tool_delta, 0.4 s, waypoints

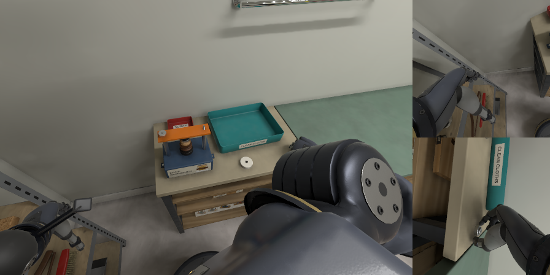R 438 673 491, 38 70 60, -84 0 54, 19, tips 15 23 124, 15 71 126, 6 43 74, -10 40 66, -22 39 60. L -340 484 112, 0 100 0, 68 0 -73, 96, tips 15 12 123, 21 -106 124, 4 -106 125, -13 -107 122, -28 -104 102. Base. Head -43 50. Camera 686, 0 77 64, 100 0 0

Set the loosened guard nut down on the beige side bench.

R500500500500500500481t500507500i500490500m500500500r500500500l500500500 L501499500500500500500 B500500500
